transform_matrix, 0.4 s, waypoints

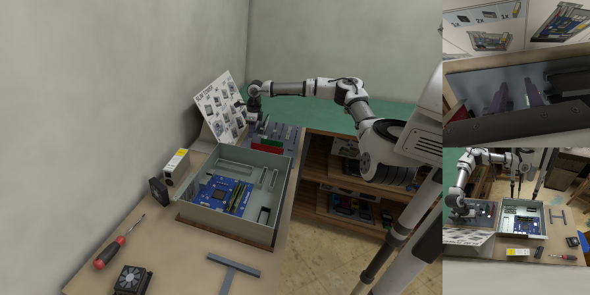R 797 -164 35, 1 0 -100, 46 -89 1, 34. Base. Camera 228 666 623, 56 -61 -56, -73 -68 0
matrix: 0.888 0.459 0.007 0.797 0.459 -0.888 -0.002 -0.164 0.006 0.005 -1.000 0.035; gripper: 0.034
base: 0.000 0.000 0.000

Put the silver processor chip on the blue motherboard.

matrix: 0.603 0.797 0.008 0.786 0.797 -0.603 0.001 -0.178 0.006 0.006 -1.000 0.036
